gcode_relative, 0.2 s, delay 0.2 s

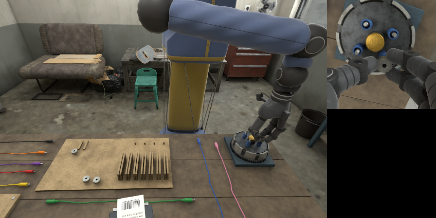R 734 192 117, -2 1 -100, -27 96 2, 11, tips 0 -17 176, 15 16 177, -15 17 178. Base. Camera 1229 -190 579, -82 -1 -57, -2 100 1

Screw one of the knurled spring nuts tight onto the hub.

G91 G1 X-1.1 Y0.1 Z-0.2 A0.1 B0.1 C-19.8 S0.0
